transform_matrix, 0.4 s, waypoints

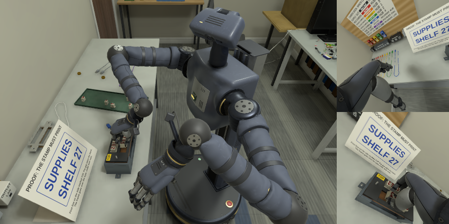R 484 -11 940, 1 -1 -100, 90 -44 1, 7, tips 15 31 124, 15 60 126, 6 45 63, -10 42 56, -22 41 51. L 461 339 1114, 0 0 -100, -100 0 0, 96, tips 15 12 123, 21 -106 124, 4 -106 125, -12 -107 122, -28 -104 102. Base. Camera 550 642 1690, -30 -68 -67, -91 41 0
right matrix: 0.438 0.899 0.011 0.484 0.899 -0.438 -0.010 -0.011 -0.005 0.014 -1.000 0.940; gripper: 0.007; thumb: 0.015 0.031 0.124; index: 0.015 0.060 0.126; middle: 0.006 0.045 0.063; ring: -0.010 0.042 0.056; little: -0.022 0.041 0.051
left matrix: 0.000 -1.000 -0.001 0.461 -1.000 0.000 -0.001 0.339 0.001 0.001 -1.000 1.114; gripper: 0.096; thumb: 0.015 0.012 0.123; index: 0.021 -0.106 0.124; middle: 0.004 -0.106 0.125; ring: -0.012 -0.107 0.122; little: -0.028 -0.104 0.102
base: 0.000 0.000 0.000

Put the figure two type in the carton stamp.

right matrix: 0.437 0.899 0.012 0.483 0.899 -0.437 -0.010 -0.012 -0.004 0.015 -1.000 0.924; gripper: 0.000; thumb: 0.017 0.046 0.119; index: 0.019 0.046 0.121; ring: -0.011 0.042 0.056; little: -0.021 0.041 0.052
left matrix: 0.000 -1.000 0.000 0.461 -1.000 0.000 -0.001 0.338 0.001 0.000 -1.000 1.114
